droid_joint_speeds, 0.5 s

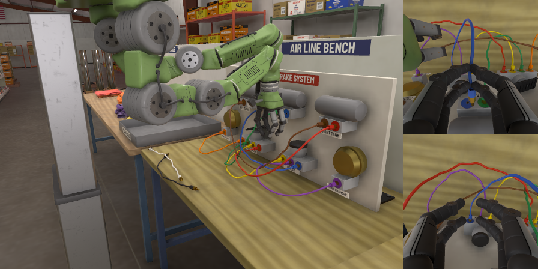R joints -15 -4 78 38 54 -141 -26, 535 -80 1048, 5 0 -100, -10 100 0, 18, tips 19 -17 147, 18 17 147, -18 17 147, -18 -17 147. L joints -19 32 64 12 59 -145 -17, 593 21 1121, -6 0 -100, 7 100 0, 0, tips 19 4 147, 18 -7 148, -18 -7 149, -18 9 148. Torso joints 811. Base. Camera -137 -919 1360, 42 86 -28, 89 -44 -4

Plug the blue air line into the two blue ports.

[0.03, -0.14, 0.15, 0.03, 0.06, -0.08, 0.03, 0.86, 0.000, 0.000, 0.000, 0.000, 0.000, 0.000, 0.000, 0.000, 0.000, 0.000, 0.000, 0.000, -0.04, 0.06, -0.23, 0.09, -0.13, 0.17, -0.09, 1.00, 0.000, 0.000, 0.000, 0.000, 0.000, 0.000, 0.000, 0.000, 0.000, 0.000, 0.000, 0.000, 0.000, 0.000, 0.000, 0.000]
